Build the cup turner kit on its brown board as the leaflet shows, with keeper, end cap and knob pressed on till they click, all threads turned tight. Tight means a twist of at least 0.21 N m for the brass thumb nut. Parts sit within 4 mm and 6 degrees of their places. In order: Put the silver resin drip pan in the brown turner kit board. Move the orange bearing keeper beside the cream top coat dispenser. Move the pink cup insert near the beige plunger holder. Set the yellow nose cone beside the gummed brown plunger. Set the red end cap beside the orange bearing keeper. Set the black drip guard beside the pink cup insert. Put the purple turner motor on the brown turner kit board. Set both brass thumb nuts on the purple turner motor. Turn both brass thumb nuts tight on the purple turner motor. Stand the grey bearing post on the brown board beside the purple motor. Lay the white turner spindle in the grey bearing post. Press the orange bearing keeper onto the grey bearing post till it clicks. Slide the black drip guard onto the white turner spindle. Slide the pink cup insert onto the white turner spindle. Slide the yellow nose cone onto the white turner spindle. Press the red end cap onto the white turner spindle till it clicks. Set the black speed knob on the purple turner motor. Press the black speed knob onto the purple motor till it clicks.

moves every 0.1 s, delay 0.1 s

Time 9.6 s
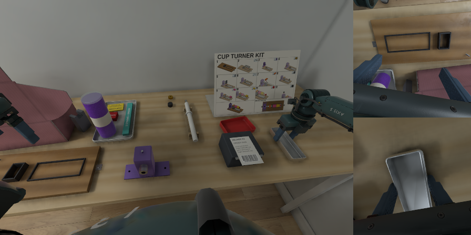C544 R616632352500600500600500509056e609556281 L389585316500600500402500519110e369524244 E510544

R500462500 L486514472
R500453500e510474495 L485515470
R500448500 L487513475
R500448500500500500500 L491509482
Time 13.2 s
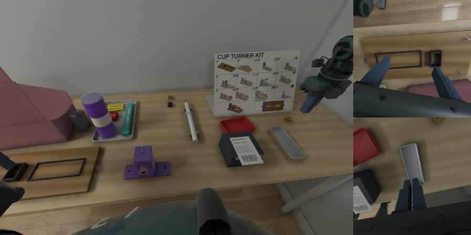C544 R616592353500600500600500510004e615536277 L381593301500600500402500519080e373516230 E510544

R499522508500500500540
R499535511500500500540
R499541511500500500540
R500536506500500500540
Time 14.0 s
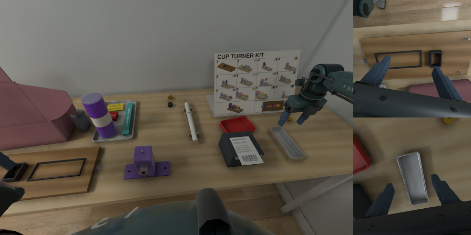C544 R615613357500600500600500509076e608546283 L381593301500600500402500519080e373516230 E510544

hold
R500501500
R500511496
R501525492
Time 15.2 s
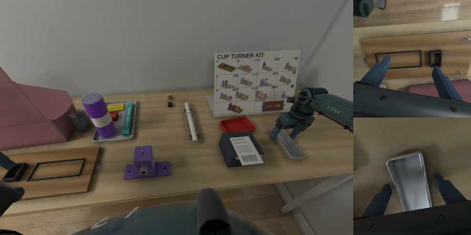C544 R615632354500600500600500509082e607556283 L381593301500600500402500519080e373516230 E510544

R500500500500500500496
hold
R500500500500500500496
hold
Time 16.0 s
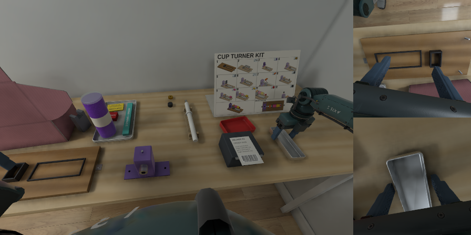C544 R616632354500600500600500509066e607556283 L381593301500600500402500519080e373516230 E510544

R500500500500500500496
hold
R500499500500500500496
hold
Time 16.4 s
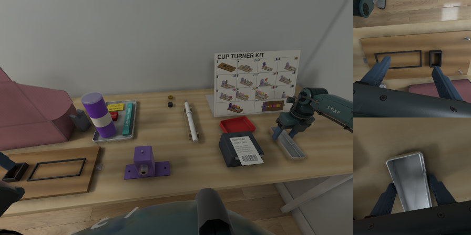C544 R616632354500600500600500509058e607556283 L381593301500600500402500519080e373516230 E510544

R500500500500500500496
hold
R500501500500500500496
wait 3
R500489500
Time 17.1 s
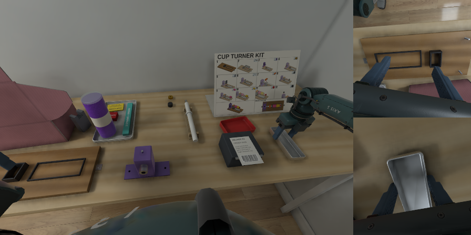C544 R616632354500600500600500509056e607556283 L381593301500600500402500519080e373516230 E510544

R500477500
R501462500
R500453500
R500448501
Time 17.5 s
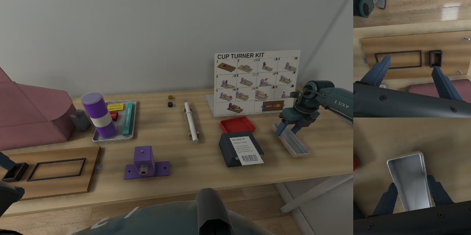C544 R615623354500600500600500509056e610551281 L381593301500600500402500519080e373516230 E510544

R500448501
R500453500
R500460500
R500470500
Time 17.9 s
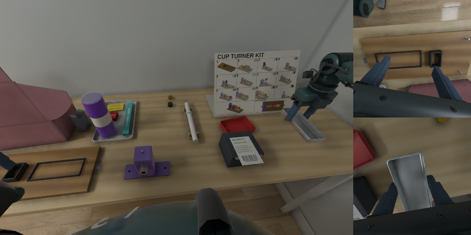C544 R616601354500600500600500509056e613541279 L381593301500600500402500519080e373516230 E510544

R500480500
R500490500
hold
hold
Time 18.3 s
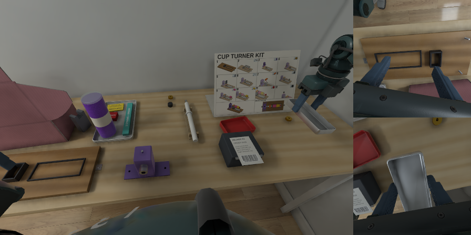C544 R616591354500600500600500509056e613537279 L381593301500600500402500519080e373516230 E510544

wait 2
B500502500
B499504500
B498507500
B498509500
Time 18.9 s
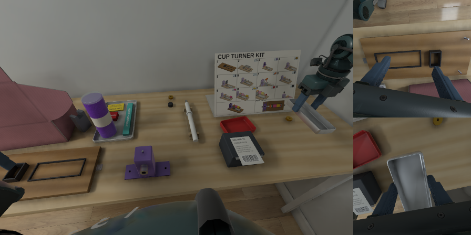C544 R616591354500600500600500509056e612537279 L381593301500600500402500519080e372516230 E510544

B498511500
B497513500
B496515500
B496517500
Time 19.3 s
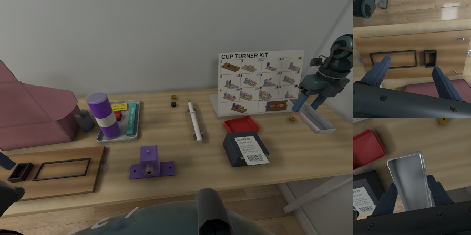C544 R615591354500600500600500509056e613537279 L381593301500600500402500519080e373516230 E510544

B496519500
B495521500
B494523500
B494525500
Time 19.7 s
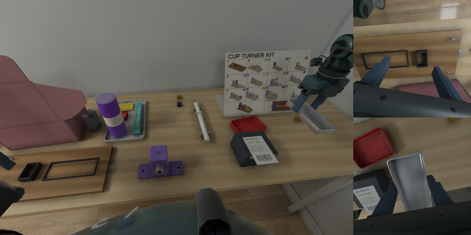C544 R615591354500600500600500509056e613537279 L381593301500600500402500519080e373516230 E510544

B494527500
B494528500
B493529500
R500499500 B493531500
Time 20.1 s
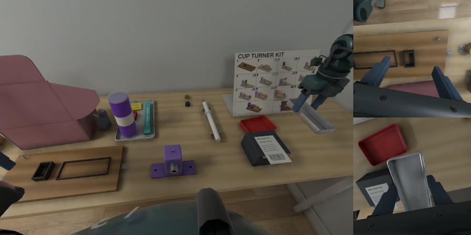C544 R616591354500600500600500509056e613537279 L381593301500600500402500519080e373516230 E510544

B492533500
B492534500
B492534501
B492536501
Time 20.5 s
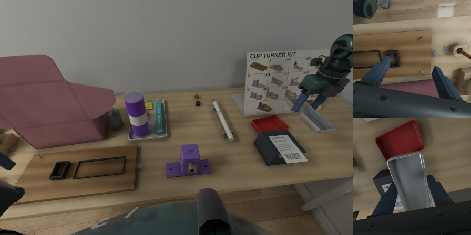C544 R616591354500600500600500509056e613537279 L381593301500600500402500519080e373516230 E510544

B491537500
B491538500
B491539500
B491539500
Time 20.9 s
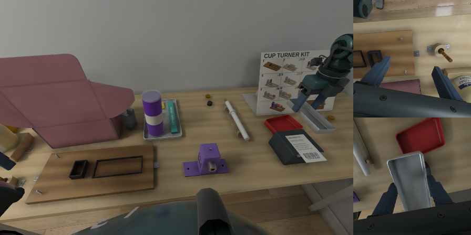C544 R616591354500600500600500509056e613537279 L381593301500600500402500519080e373516230 E510544

B491540500
B491540500
B490540500
B490540500
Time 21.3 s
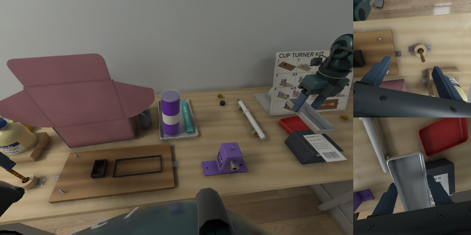C544 R616591354500600500600500509056e613537279 L381593301500600500402500519080e373516230 E510544

B491541500
B491541500
B490541500
B490540500
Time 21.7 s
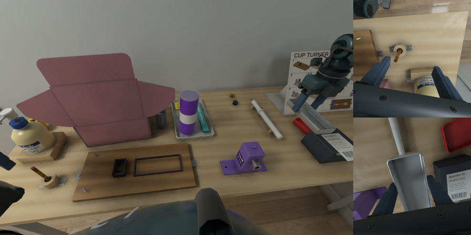C544 R616591354500600500600500509056e613537279 L381593301500600500402500519080e373516230 E510544

B491539500
B491539500
B491538501
B491537501
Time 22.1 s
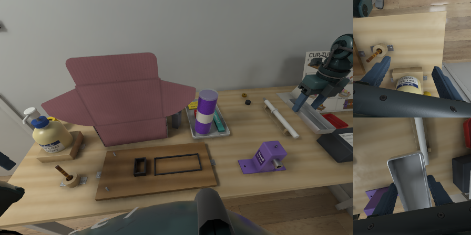C544 R616591354500600500600500509056e610537279 L381593301500600500402500519080e371516229 E510544

B492536500
B492536500
B492535500
B492533500
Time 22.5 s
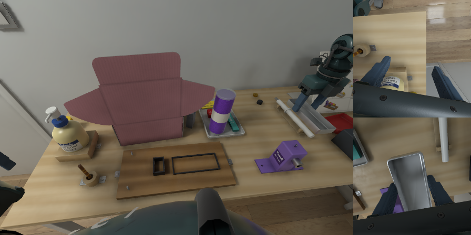C544 R616591354500600500600500509056e613537279 L381593301500600500402500519080e373516230 E510544

B493532500
B493530500
B493529500
B494527500
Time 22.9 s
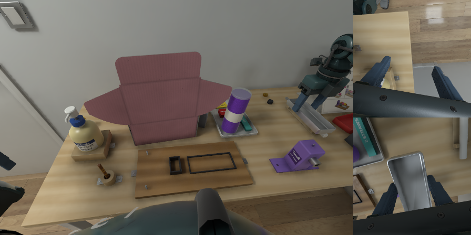C544 R616591354500600500600500509056e613537279 L381593301500600500402500519080e373516230 E510544

B494526500
B494524500
B495522500
B496520500
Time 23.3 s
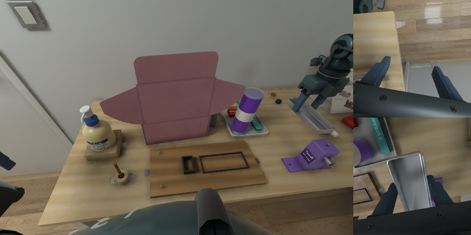C544 R616591354500600500600500509056e613537279 L381593301500600500402500519080e373516230 E510544

B496518500
B496516500
B496514500
B497512500
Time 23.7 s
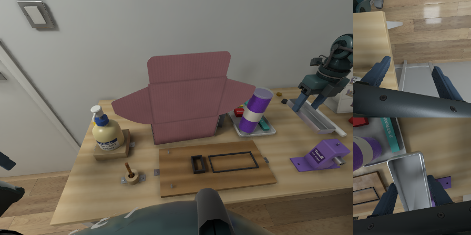C544 R616591354500600500600500509056e613537279 L381593301500600500402500519080e373516230 E510544

B498510500
B499507500
B499505500
B499503500
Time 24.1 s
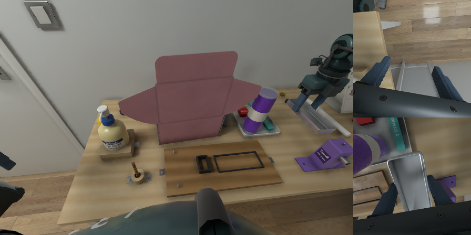C544 R616591354500600500600500509056e613537279 L381593301500600500402500519080e373516230 E510544

hold
hold
hold
R500500486500492500500
